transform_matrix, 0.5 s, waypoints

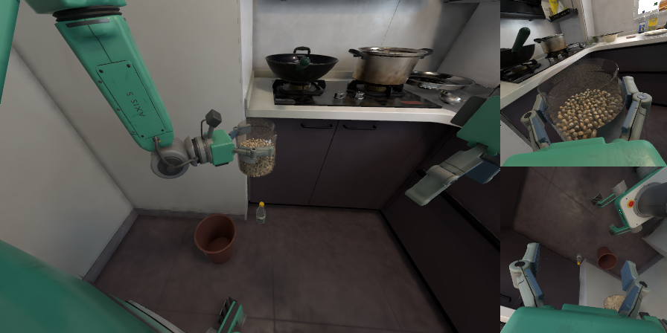R 399 -169 916, 0 0 -100, -67 74 0, 116. L 474 165 884, 74 -67 -3, -67 -74 1, 106. Base. Head 24 40. Camera 120 34 1108, 70 31 -65, 41 -91 0
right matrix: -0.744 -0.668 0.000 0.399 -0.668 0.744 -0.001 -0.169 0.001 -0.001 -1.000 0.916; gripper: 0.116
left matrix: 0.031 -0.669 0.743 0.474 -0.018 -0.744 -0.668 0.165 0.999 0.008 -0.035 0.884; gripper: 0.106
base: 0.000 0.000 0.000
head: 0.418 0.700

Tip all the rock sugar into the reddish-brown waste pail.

right matrix: -0.744 -0.668 0.000 0.399 -0.668 0.744 -0.001 -0.169 0.001 0.000 -1.000 0.916
left matrix: 0.035 -0.511 0.859 0.474 -0.012 -0.859 -0.511 0.217 0.999 0.007 -0.036 0.756; gripper: 0.097
